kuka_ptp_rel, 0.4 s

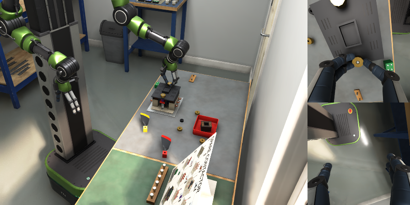R joints -7 -31 106 6 -112 11, 175 -201 888, 4 -2 -100, 100 -5 4, 126, tips 0 -75 146, 12 74 147, -12 74 147. L joints 13 9 64 -10 -109 -17, 430 319 859, 6 -1 -100, -100 5 -6, 17, tips 0 18 145, 12 -17 146, -12 -16 146. Torso joints 840. Base. Camera 1188 -874 1732, -48 66 -58, 80 60 2

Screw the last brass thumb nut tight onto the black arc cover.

L: PTP_REL {A1 -4.69, A2 -6.27, A3 7.71, A4 -18.75, A5 19.18, A6 -40.96}
L: GRIP(2.7)
